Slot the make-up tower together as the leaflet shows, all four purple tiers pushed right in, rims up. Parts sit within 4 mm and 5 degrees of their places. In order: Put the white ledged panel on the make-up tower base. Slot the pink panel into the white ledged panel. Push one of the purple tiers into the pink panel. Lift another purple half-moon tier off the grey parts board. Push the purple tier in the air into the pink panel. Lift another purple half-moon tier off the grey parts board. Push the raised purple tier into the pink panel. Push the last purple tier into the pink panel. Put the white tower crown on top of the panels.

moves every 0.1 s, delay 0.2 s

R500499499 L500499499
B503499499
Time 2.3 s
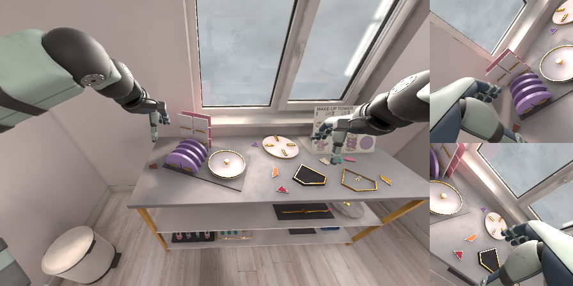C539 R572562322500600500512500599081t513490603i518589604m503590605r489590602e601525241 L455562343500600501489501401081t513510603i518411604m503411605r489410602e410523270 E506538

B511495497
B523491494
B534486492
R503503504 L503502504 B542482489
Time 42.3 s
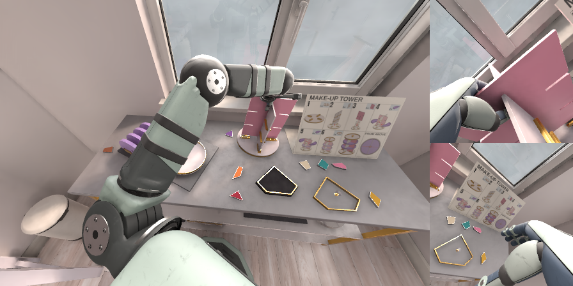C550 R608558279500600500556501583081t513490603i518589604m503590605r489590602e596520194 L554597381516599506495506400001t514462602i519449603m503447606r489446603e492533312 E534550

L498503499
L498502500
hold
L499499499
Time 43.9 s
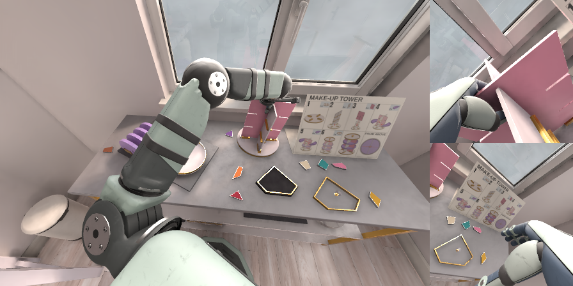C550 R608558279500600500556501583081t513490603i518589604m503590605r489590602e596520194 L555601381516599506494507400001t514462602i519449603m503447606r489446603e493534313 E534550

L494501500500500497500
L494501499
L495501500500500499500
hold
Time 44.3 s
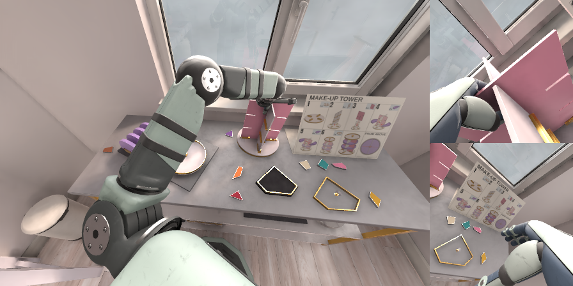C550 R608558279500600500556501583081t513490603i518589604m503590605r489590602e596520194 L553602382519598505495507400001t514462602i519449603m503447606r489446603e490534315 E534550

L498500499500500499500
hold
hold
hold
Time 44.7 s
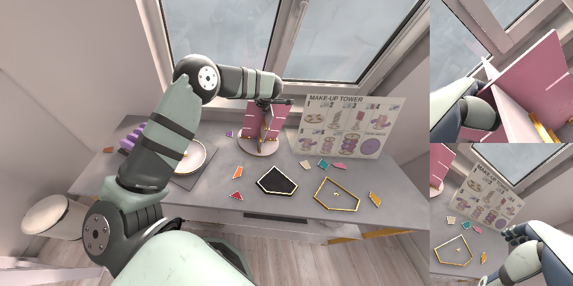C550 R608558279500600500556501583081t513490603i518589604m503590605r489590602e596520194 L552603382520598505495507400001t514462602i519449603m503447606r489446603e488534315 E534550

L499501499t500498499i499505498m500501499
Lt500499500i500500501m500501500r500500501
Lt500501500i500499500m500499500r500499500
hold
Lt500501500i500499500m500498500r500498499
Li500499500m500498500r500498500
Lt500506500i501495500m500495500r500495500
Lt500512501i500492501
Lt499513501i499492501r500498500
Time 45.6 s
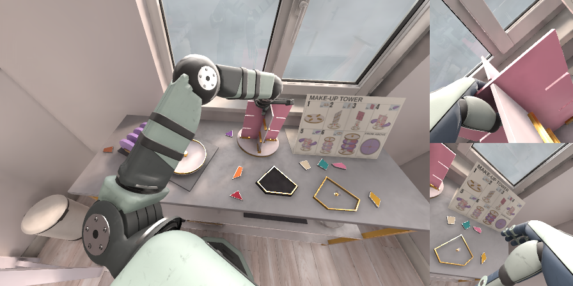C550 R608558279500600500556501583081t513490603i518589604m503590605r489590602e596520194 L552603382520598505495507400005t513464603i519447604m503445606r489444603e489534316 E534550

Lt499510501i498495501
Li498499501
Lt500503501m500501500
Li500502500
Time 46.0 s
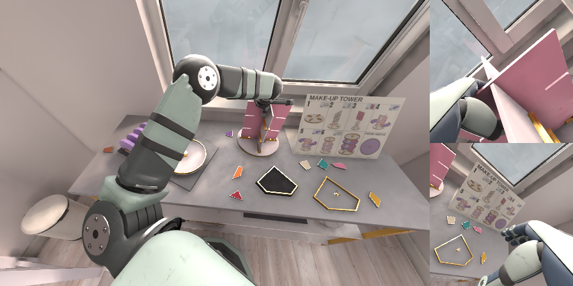C550 R608558279500600500556501583081t513490603i518589604m503590605r489590602e596520194 L552603382520598505495507400024t513477604i518439605m503441606r489441603e489534316 E534550

L499499500i500502500
L498498500t500501500i500503500
L498495500
L497489500
L496481500
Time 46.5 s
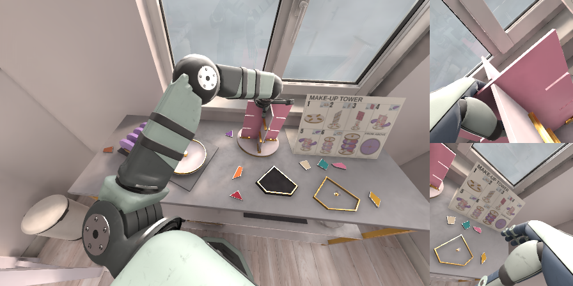C550 R608558279500600500556501583081t513490603i518589604m503590605r489590602e596520194 L552603382520598505495506400025t512479605i518441606m503442606r489441603e489534315 E534550

L494474500
L492468500
L487466500499498500500
L480466500497495500500
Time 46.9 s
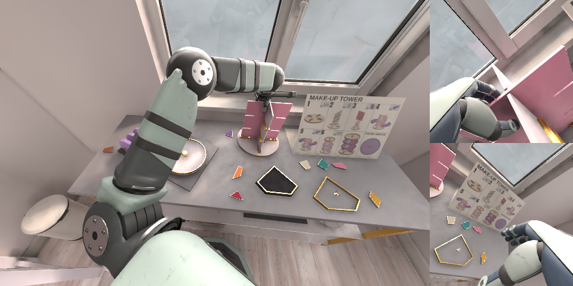C550 R608558279500600500556501583081t513490603i518589604m503590605r489590602e596520194 L551594382520598505495507400025t512480604i518442606m503442606r489441603e487530314 E534550

L471470500496490500500
L462476499495486500500
L456485498494482500500e486492499
L452494498494478500500
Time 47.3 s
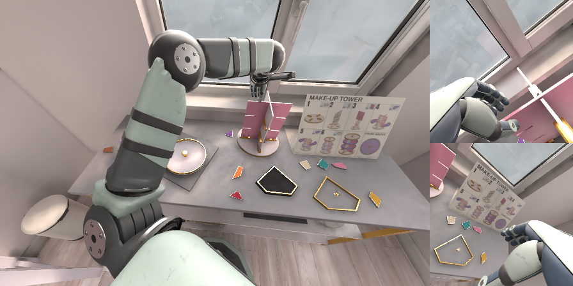C550 R608558279500600500556501583081t513490603i518589604m503590605r489590602e596520194 L541581382520598503505502400025t512480604i518442606m503442606r489441603e482524311 E534550

L450503497494474501500
L449511497494472501500
L449515497495471501500
L449517497496471502500e496501502
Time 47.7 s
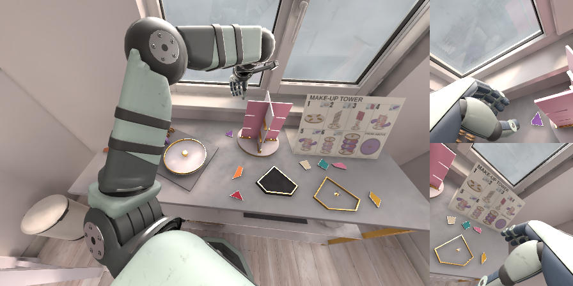C550 R608558279500600500556501583081t513490603i518589604m503590605r489590602e596520194 L524579381520598501533495406025t512480604i518442606m503442606r489441603e475520310 E534550

L449518496498470503500e501498497
L449518495500470503500e504498496
L450518495501469503500e505500499
L450518496502469504500e506504502
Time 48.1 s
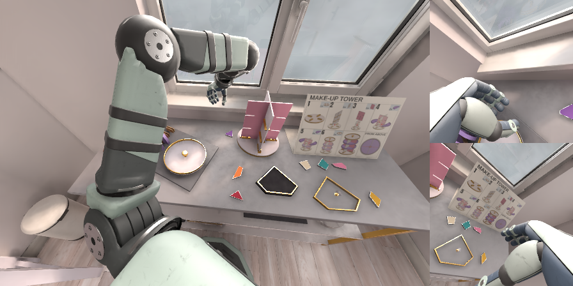C550 R608558279500600500556501583081t513490603i518589604m503590605r489590602e596520194 L500588379516599504574491433025t512480604i518442606m503442606r489441603e472520310 E534550

L450519496504469505500e508506504
L450519496505469505500e509508505
L451518495507469506500e509511508
L451518495508470507500e510514510
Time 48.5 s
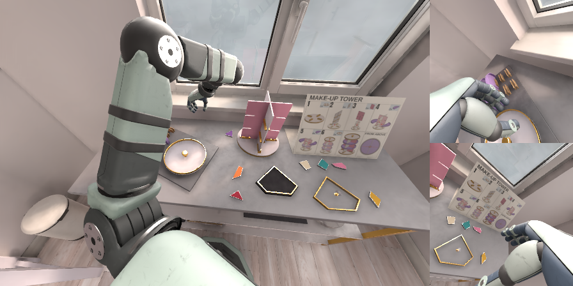C550 R608558279500600500556501583081t513490603i518589604m503590605r489590602e596520194 L478596378507599514596497473025t512480604i518442606m503442606r489441603e474520310 E534550

L451519495509470508500e509518514
L451519495511470509500e509521516
L451519496512470510500e507525518
L452519496513471510500e507528519
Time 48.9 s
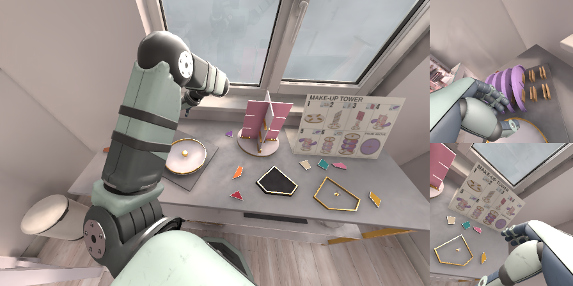C550 R608558279500600500556501583081t513490603i518589604m503590605r489590602e596520194 L457604377488596525598508518025t512480604i518442606m503442606r489441603e476525314 E534550

L454519496513472511500e504532520
L456519496513473511500e504535520
L460518496512477510500e501535520
L466516496510481509500
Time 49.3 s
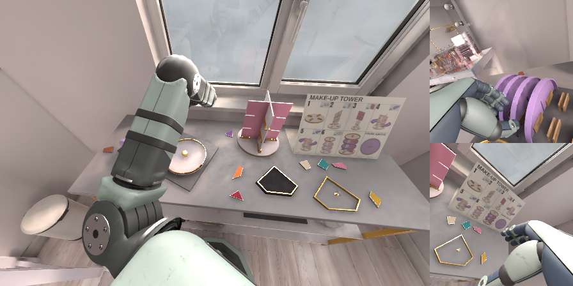C550 R608558279500600500556500583081t513490603i518589604m503590605r489590602e596520194 L436612375461587531580515559025t512480604i518442606m503442606r489441603e478536322 E534550

L474512497508486507500
L483508497506491505500
L490504498503495503500e502511502
hold
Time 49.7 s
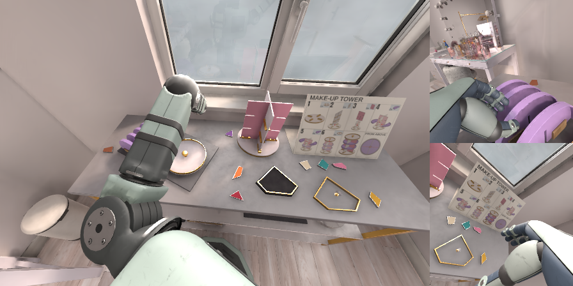C550 R608558279500600500556501583081t513490603i518589604m503590605r489590602e596520194 L423618374443577530560514579025t512480604i518442606m503442606r489441603e477549329 E534550

hold
hold
hold
hold
hold
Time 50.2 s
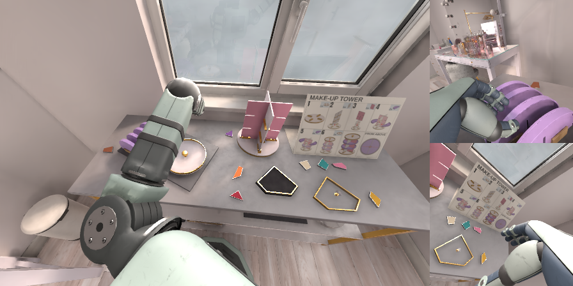C550 R608558279500600500556501583081t513490603i518589604m503590605r489590602e596520194 L421619374441575529557513581025t512480604i518442606m503442606r489441603e477551329 E534550

L501500498
hold
hold
hold
B501497505
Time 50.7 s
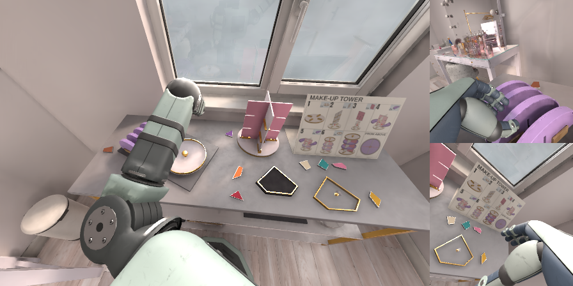C550 R608558279500600500556501583081t513490603i518589604m503590605r489590602e596520194 L421619374441575529557513581025t512480604i518442606m503442606r489441603e477551329 E534550

B505489519
B511478537
B515469552
B518464559
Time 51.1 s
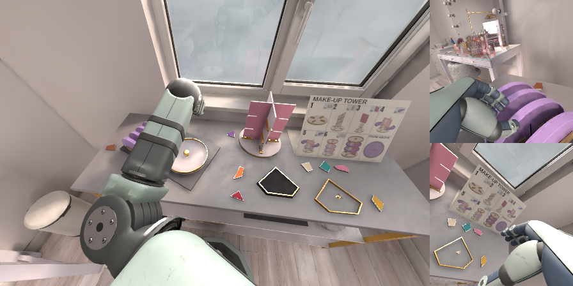C550 R608558279500600500556500583081t513490603i518589604m503590605r489590602e596520193 L422619374442576529557513581025t512480604i518442606m503442606r489441603e479551330 E534550

B518465558
L499500499 B515470551
B510479537
B505490517
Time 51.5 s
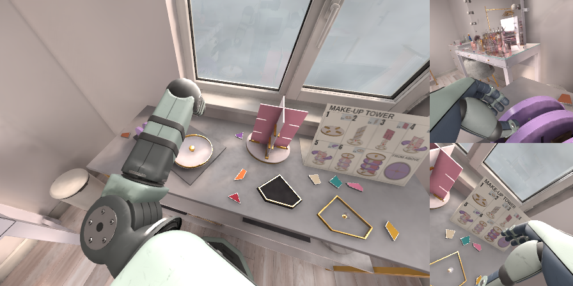C550 R608558279499600500556501583081t513490603i518589604m503590605r489590602e593520193 L421619374441575529557514581025t512480604i518442606m503442606r489441603e477551330 E534550

hold
hold
hold
hold
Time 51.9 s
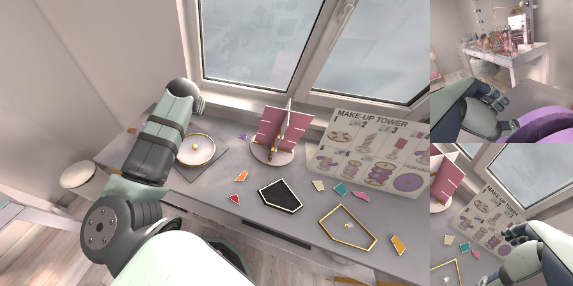C550 R608558279500600500556500583081t513490603i518589604m503590605r489590602e596520194 L421619374441576529557513581025t512480604i518442606m503442606r489441603e477551329 E534550

hold
L501501499
L500504498
L500506498
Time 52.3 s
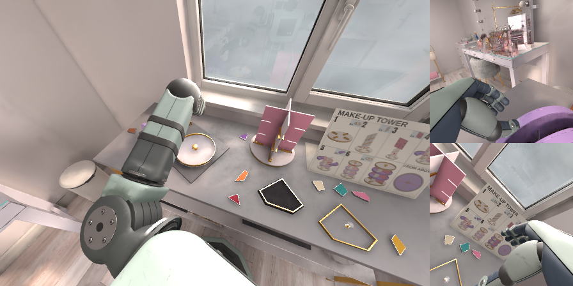C550 R608558279500600500556501583081t513490603i518589604m503590605r489590602e596520194 L421619374441575529557514581025t512480604i518442606m503442606r489441603e477551329 E534550

L500507499501500500500
L501506499
L501504499
L501502499
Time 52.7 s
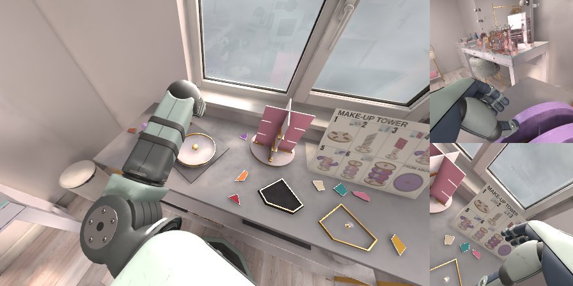C550 R608558279500600500556500583081t513490603i518589604m503590605r489590602e596520194 L422622374441575530557513581025t512480604i518442606m503442606r489441603e477553330 E534550

hold
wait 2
L498500499
L497501500
L495502502
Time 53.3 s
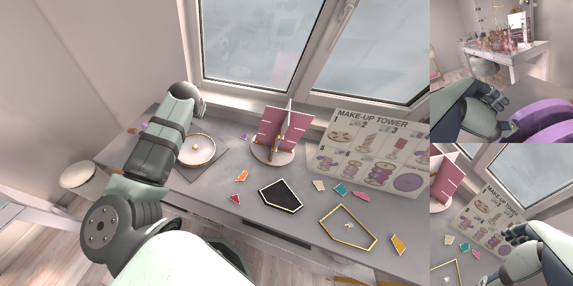C550 R608558279500600500556501583081t513490603i518589604m503590605r489590602e596520194 L422623374441575530557513581025t512480604i518442606m503442606r489441603e477553330 E534550

R499499499 L493504503500501500500
L491507504
L489509505
L488512505
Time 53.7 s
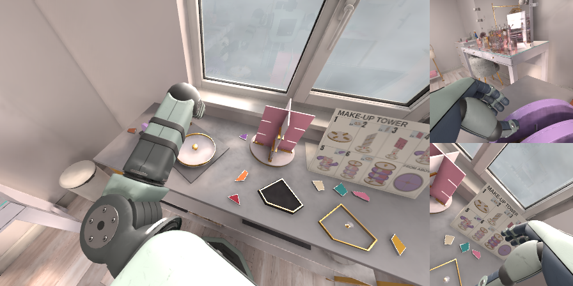C550 R608558279500600500556501583081t513490603i518589604m503590605r489590602e596520194 L420624375441575530558513581025t512480604i518442606m503442606r489441603e477555331 E534550

L488513505
L490512504
L492509503
L495505501500500499500
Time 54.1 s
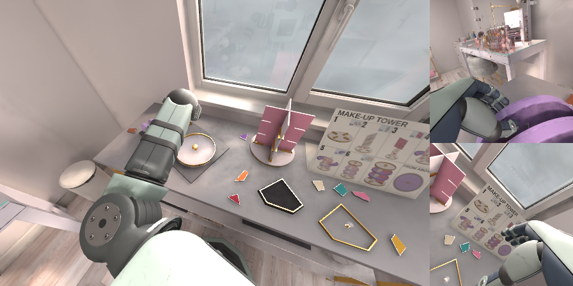C550 R608558279500600500556501583081t513490603i518589604m503590605r489590602e596520194 L416629377441575530558513580025t512480604i518442606m503442606r489441603e474561333 E534550

L497503500
hold
hold
hold
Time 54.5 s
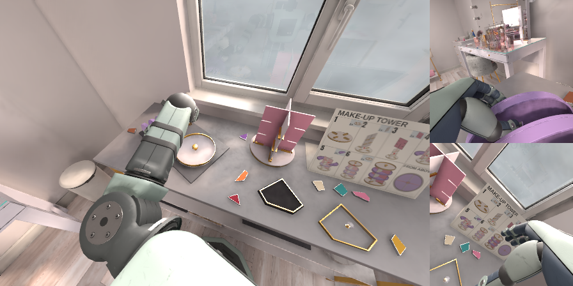C550 R608558279500600500556501583081t513490603i518589604m503590605r489590602e596520194 L413632379442576530558513580025t512480604i518442606m503442606r489441603e473564333 E534550

Lt499494500i501503500m500504500r500505500
Lt500490499i501507498
Lt500489499i500507498m500504500r500505499
Lt501489498i500507498m500505500
Lt502489498i499507498r500501500
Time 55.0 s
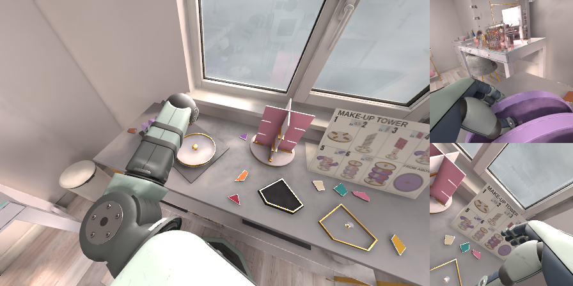C550 R608558279500600500556501583081t513490603i518589604m503590605r489590602e596520194 L413632379442576530558513580015t512473604i519447605m503446606r489445603e473564334 E534550

Lt502490497i499507497
Lt502490497i499507497
Lt502489496
Lt502488496
Lt503487495
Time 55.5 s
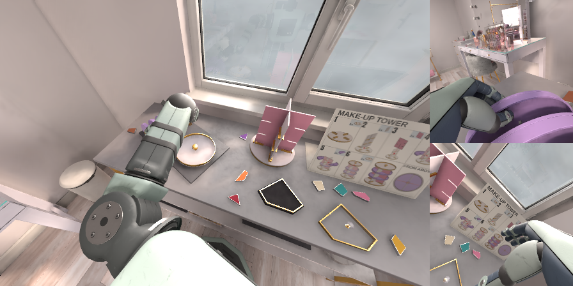C550 R608558279500600500556501583081t513490603i518589604m503590605r489590602e596520194 L413632379442576530558513580001t513465603i518452603m503450606r489447602e473564333 E534550

Lt503486494
Lt503484492m500500499
hold
hold
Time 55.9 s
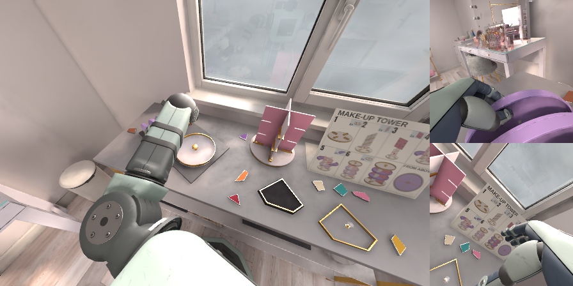C550 R608558279500600500556501583081t513490603i518589604m503590605r489590602e596520194 L413632379442576530558513580000t514462603i518450603m503449606r489447602e473564333 E534550

L499498498
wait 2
L499495497
L499491497
L499485498
L500480498
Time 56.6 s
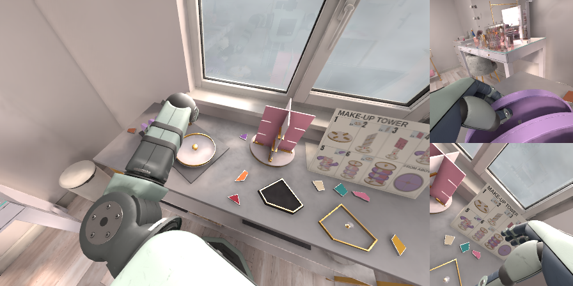C550 R608558279500600500556501583081t513490603i518589604m503590605r489590602e596520194 L413632378442576530558513580000t514461602i518450604m503449605r489447602e472563333 E534550

L501474497
L501473498
L500474499
L500479499
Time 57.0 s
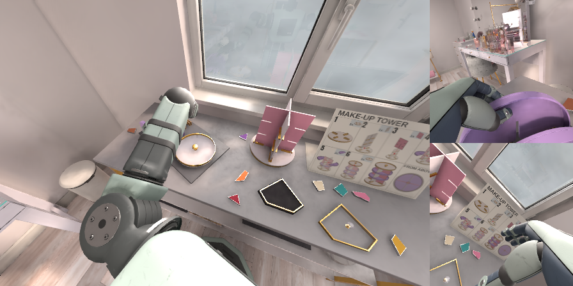C550 R608558279500600500556500583081t513490603i518589604m503590605r489590602e596520194 L413625378442576530558513580000t514461602i518449604m503448605r489447602e473558332 E534550

L500484499
L500490499500500501500
L500494499
hold
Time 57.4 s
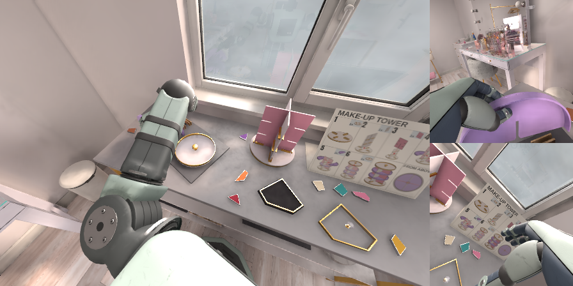C550 R608558279500600500556501583081t513490603i518589604m503590605r489590602e596520194 L413616378442576530558513580000t514461602i518449604m503448605r489447603e473552331 E534550

hold
hold
hold
L502494496
L506488493
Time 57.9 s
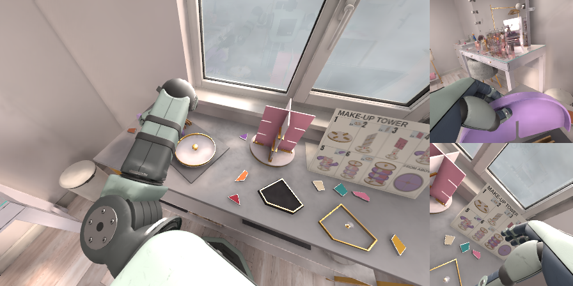C550 R608558279500600500556501583081t513490603i518589604m503590605r489590602e596520194 L413615379441575530558513580000t514461602i518449604m503448605r489447603e474552331 E534550

L511479489
L516472485
L522467483501501499500e516469480
L527468482503502497500e517465475
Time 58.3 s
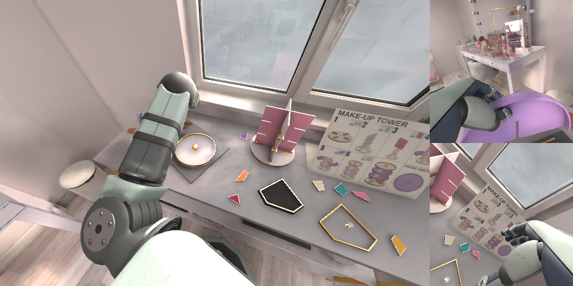C550 R608558279500600500556501583081t513490603i518589604m503590605r489590602e596520194 L417608376442575530558513580000t514461602i518449604m503448605r489447603e475547328 E534550

L532476484505504494500e510464473
L536487488508507491500
L540499494511510488500
L543508499513512484500
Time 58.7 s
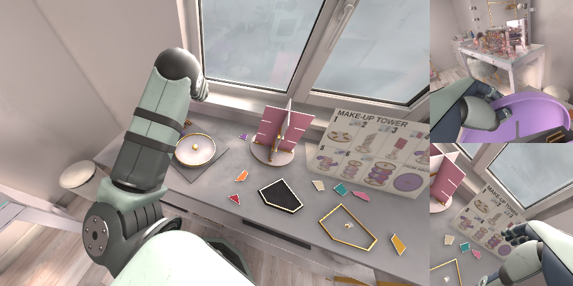C550 R608558279500600500556501583081t513490603i518589604m503590605r489590602e596520194 L429598370448577537563505578000t514461602i518449604m503448605r489447603e480532319 E534550

L545513501514514482500
L546515501513514481500
L546516501512515480500
L547516501511515479500e471494498
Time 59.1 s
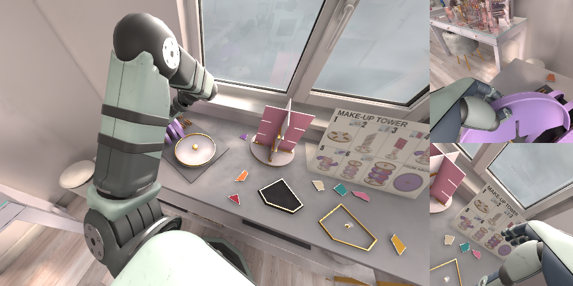C550 R608558279500600500556501583081t513490603i518589604m503590605r489590602e596520194 L449601370475576560574475563000t514461602i518449604m503448605r489447603e472519310 E534550

L547515502509515478500
L546515503508515478500
L544516503507515479500
L543517502505514480500
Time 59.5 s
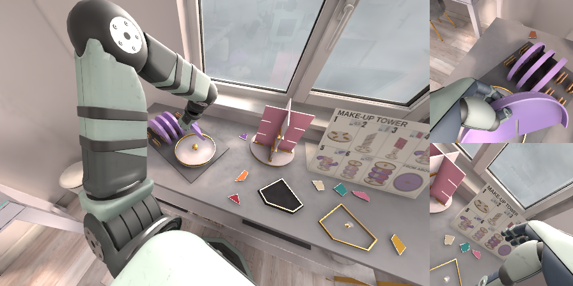C550 R608558279500600500556501583081t513490603i518589604m503590605r489590602e596520195 L471608372512568572572444540000t513461602i518449604m503448605r489447603e461516308 E534550

L541516503503514481500
L539516504502514482500
L537516504502513482500
L535517504501512482500
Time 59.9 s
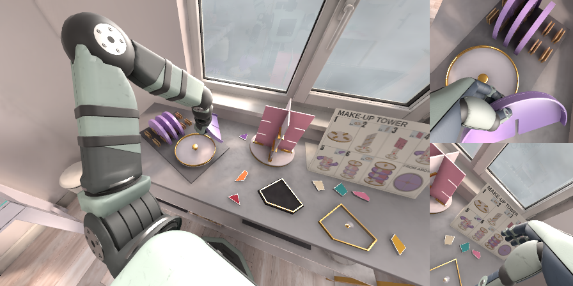C550 R608558279500600500556501583081t513490603i518589604m503590605r489590602e596520195 L488614374541556572561425524000t513461602i518449604m503448605r489447603e453520312 E534550

L535517505499513483500
L536517505499513484500
L536517505498513484500
L535517504497513484500
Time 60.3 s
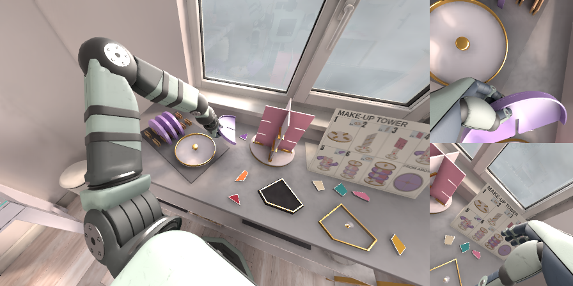C550 R608558279500600500556500583081t513490603i518589604m503590605r489590602e596520194 L507621376569539561541410512000t514461602i518449604m503448605r489447603e447529320 E534550

L531515504497512486500
L526512503498510488500
L519509502498507491500
L512506501498505494500
